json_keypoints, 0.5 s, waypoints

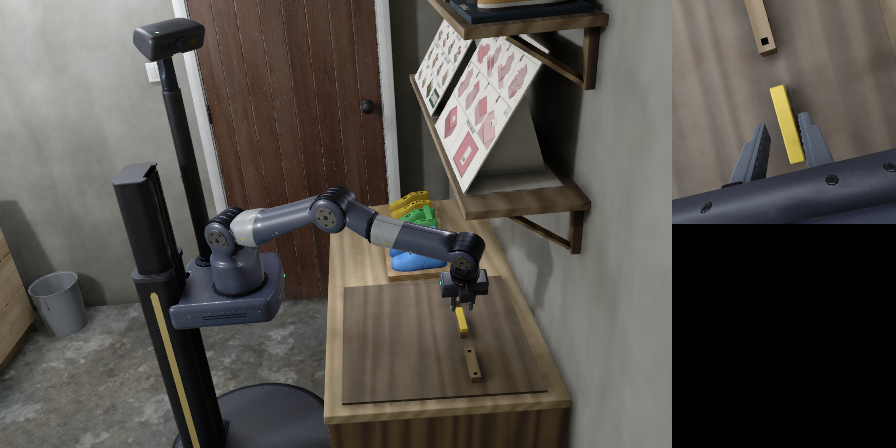R 665 -231 78, 0 37 -93, 100 -2 0, 32. Base. Camera 438 -1531 1005, -5 89 -45, 99 0 -10
{"arm": {"points": [664.0, -275.3, 189.5, 638.6, -230.0, 78.3, 690.4, -231.2, 78.1]}, "base": [0.0, 0.0, 0.000]}

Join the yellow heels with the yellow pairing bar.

{"arm": {"points": [663.8, -275.0, 153.8, 653.8, -231.0, 42.1, 674.5, -231.5, 42.0]}, "base": [0.0, 0.4, 0.000]}
